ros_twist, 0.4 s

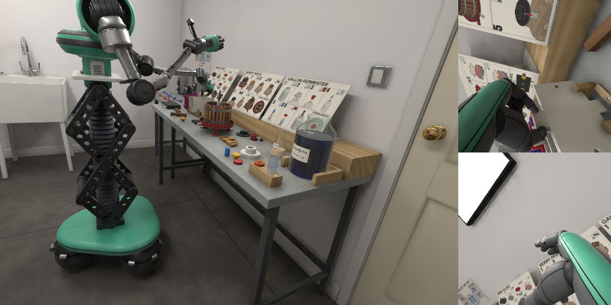R 509 -42 1282, 33 94 2, 90 -32 29, 96, tips 15 -12 123, 21 106 124, 4 106 125, -13 107 122, -28 104 102. L 661 319 948, -1 71 -70, -100 -1 0, 13, tips 15 -26 124, 15 -65 125, 7 -44 63, -10 -41 57, -22 -41 52. Base. Camera -60 -1313 1184, 48 80 -35, 87 -48 10

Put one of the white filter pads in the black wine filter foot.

right_twist: {linear: {x: 0.000, y: 0.000, z: 0.000}, angular: {x: 0.00, y: 0.00, z: 0.00}}
right_gripper: {position: 0.096}
right_thumb: {thumb_x: 0.000, thumb_y: 0.000, thumb_z: 0.000}
right_index: {index_x: 0.000, index_y: 0.000, index_z: 0.000}
right_middle: {middle_x: 0.000, middle_y: 0.000, middle_z: 0.000}
right_ring: {ring_x: 0.000, ring_y: 0.000, ring_z: 0.000}
right_little: {little_x: 0.000, little_y: 0.000, little_z: 0.000}
left_twist: {linear: {x: -0.031, y: 0.004, z: 0.141}, angular: {x: -0.03, y: -0.03, z: 0.03}}
left_gripper: {position: 0.000}
left_thumb: {thumb_x: 0.000, thumb_y: 0.000, thumb_z: 0.000}
left_index: {index_x: 0.000, index_y: 0.000, index_z: 0.000}
left_middle: {middle_x: 0.000, middle_y: -0.003, middle_z: -0.002}
left_ring: {ring_x: -0.001, ring_y: -0.003, ring_z: -0.002}
left_little: {little_x: -0.001, little_y: -0.002, little_z: -0.002}
cmd_vel: {linear: {x: 0.000, y: 0.000}, angular: {z: 0.000}}
